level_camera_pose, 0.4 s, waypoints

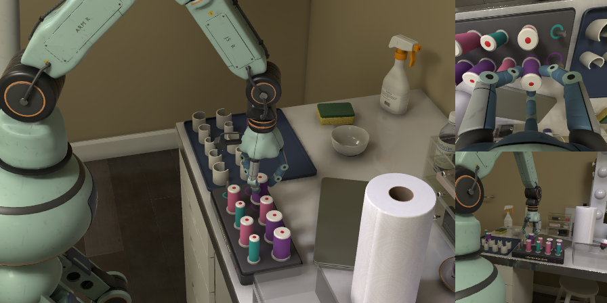R 70 995 1267, -1 100 0, 35 0 94, 29, tips 0 -22 147, 20 11 147, -20 12 146. Base. Camera 1101, 0 58 81, 100 0 0
R517749567499600500535500594029t500500500i500500500m500500500 B500500500

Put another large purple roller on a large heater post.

R517754567499600500535501594014t500508497i490494496m509494496
